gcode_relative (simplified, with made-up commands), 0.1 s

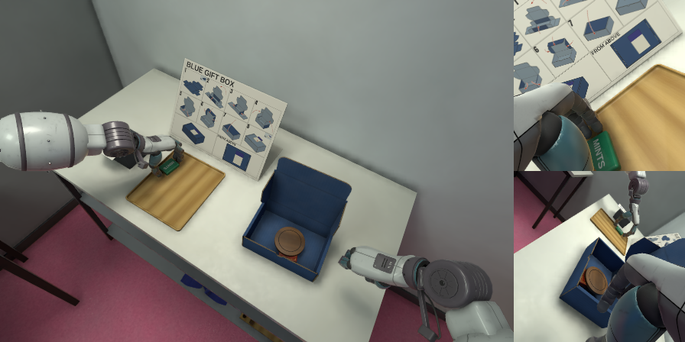R 634 -228 147, 25 2 -97, -3 100 1, 23, tips 21 28 153, 23 89 154, 8 54 93. L 669 476 28, 3 0 -100, -100 9 -3, 70, tips 21 -13 153, 30 -104 155, 6 -104 154. Camera 264 -98 883, 53 28 -80, 54 -84 7

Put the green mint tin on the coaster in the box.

T1 G91 G1 X0.0 Y0.0 Z0.0 A0.0 B0.0 C0.0 S23.3
T2 G91 G1 X0.1 Y0.2 Z-2.0 A0.0 B0.0 C0.0 S70.3
